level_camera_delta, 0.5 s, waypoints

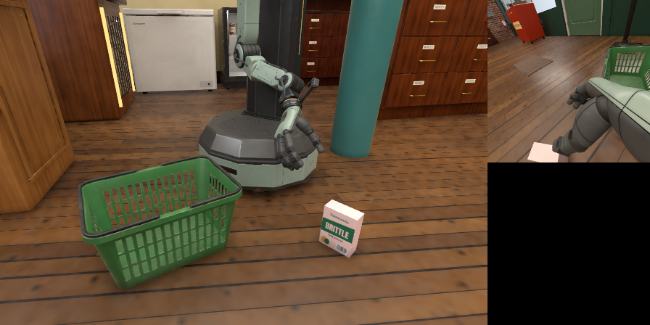R 197 338 744, 54 71 -46, -76 17 -62, 83, tips 20 5 149, 27 107 150, 5 107 150, -16 108 145. Camera 656, 0 44 90, 100 0 0

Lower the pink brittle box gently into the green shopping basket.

R583516496479488506499t500500500i500500500m500500500r500500500
